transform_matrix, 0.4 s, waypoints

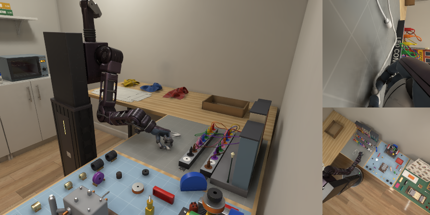R 19 -596 4, -23 -65 -73, 94 -33 0, 2, tips 15 29 90, 16 49 91, 6 37 55, -8 34 50, -17 33 45. Base. Camera -612 -1045 490, 74 58 -35, 63 -78 3
matrix: 0.245 0.943 -0.227 0.019 0.685 -0.334 -0.648 -0.596 -0.686 0.003 -0.727 0.004; gripper: 0.002; thumb: 0.015 0.029 0.090; index: 0.016 0.049 0.091; middle: 0.006 0.037 0.055; ring: -0.008 0.034 0.050; little: -0.017 0.033 0.045
base: 0.000 0.000 0.000

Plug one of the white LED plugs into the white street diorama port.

matrix: 0.244 0.943 -0.228 0.019 0.684 -0.334 -0.649 -0.596 -0.688 0.003 -0.726 0.020; gripper: 0.000; thumb: 0.015 0.032 0.089; index: 0.016 0.045 0.090; middle: 0.006 0.038 0.053; ring: -0.008 0.035 0.048; little: -0.017 0.034 0.043
